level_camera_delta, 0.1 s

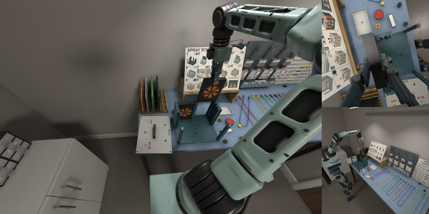R 289 370 528, 20 98 1, 8 0 -100, 24. Base. Head -5 49. Camera 727, 0 75 66, 100 0 0

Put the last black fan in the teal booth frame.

R500506500500500500476 B500500500 E501499
